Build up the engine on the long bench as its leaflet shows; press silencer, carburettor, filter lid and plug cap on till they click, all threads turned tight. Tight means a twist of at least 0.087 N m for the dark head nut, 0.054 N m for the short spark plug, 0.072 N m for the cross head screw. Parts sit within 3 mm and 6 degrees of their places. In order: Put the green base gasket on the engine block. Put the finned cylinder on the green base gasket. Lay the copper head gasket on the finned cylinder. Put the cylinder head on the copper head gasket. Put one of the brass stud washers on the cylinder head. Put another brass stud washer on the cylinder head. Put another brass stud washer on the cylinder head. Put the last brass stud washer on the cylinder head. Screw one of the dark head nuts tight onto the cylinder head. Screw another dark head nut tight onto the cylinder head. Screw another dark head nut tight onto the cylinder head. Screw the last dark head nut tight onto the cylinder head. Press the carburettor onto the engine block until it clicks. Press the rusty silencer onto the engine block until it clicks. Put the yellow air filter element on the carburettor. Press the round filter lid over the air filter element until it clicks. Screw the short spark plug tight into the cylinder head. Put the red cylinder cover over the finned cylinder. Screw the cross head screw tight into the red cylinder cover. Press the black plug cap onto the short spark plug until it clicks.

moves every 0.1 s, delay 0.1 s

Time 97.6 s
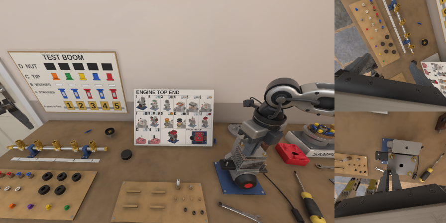C534 R568588319500600500598500520009e622526271 L396559306485596525563490577110e373520229

R500500499499558500500
R500500499499559500500
R500500499499559500500
R500500499500558500500e500499500
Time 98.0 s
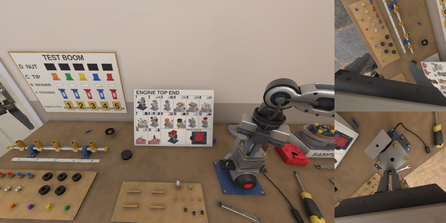C534 R568588319500600500578500438009e622526271 L396560306485596525563490577110e373520229

R499500499500558500500
R499500499500558500500
R499500499500559501500e499497500
R499500499500555501500
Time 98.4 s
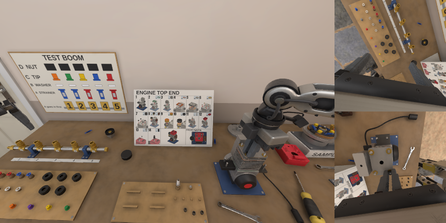C534 R568588319500600500503500400009e622526272 L396560306485596525563490577110e373520229

R499500499500534501500
R499500499499512500500
hold
hold
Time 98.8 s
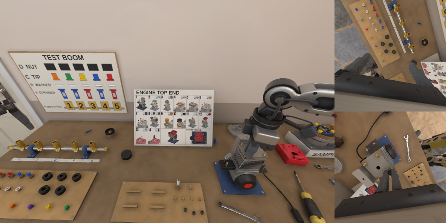C534 R568588319501600500462500408009e621525272 L396560306485596525563490577110e373520229

R499500499500475501510
R499500499500451501508
R500500500500442500500
R500500500500441500500e500500500
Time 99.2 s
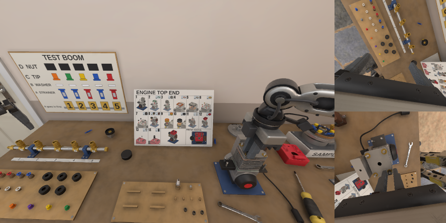C534 R568588319500600500507500400017e622525272 L396560306485596525563490577110e373520229

R500500500500441500500
R500500500500441500500
R501500500500442500500e500499499
R501500500501442500500
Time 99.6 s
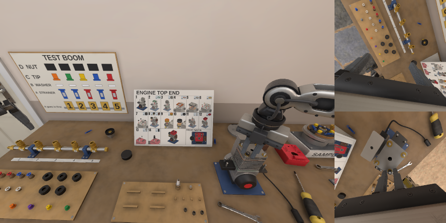C534 R568589319500600499581500442017e622526272 L396560306485596525563490577110e373520229

R500499500501441500500
R500500500500441500500
R500500501500442500500e500498500
R500500500500442500500
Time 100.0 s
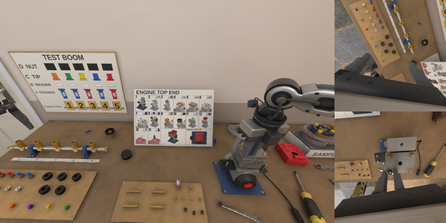C534 R568588319500600500597500525017e622526271 L396559306485596525563490577110e373520229

R500500500500441500500
R501501500500441500500
R501500501501442500500
R500500500501442500500e499497500
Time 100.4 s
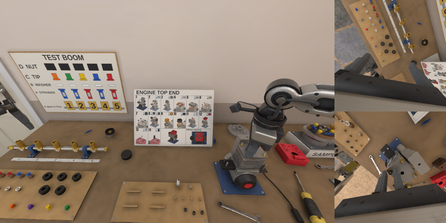C534 R568588319499600500543500590017e622526271 L396560306485596525563490577110e373520229

R500500500500441499500
R499499501500441500500
R500500500500442500500
R500500500500442500500
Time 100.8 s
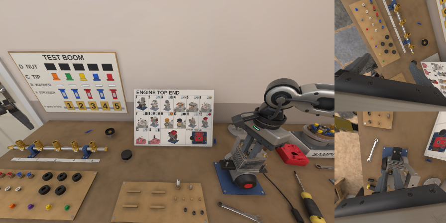C534 R568588319499600500458500591017e622526271 L396560306485596525563490577110e373520229

R500500500500441500500
R500500500500441500500e499498501
R500500500500442499500
R499500500501446500500
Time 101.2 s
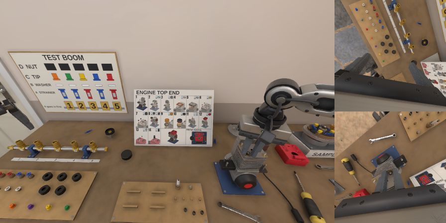C534 R568588319499600500403499526017e622527271 L396560306485596525563490577110e373520229

R499500500500466500500
R500500500500491500483
R500500500500522500500
R500500500500547500500e500497499
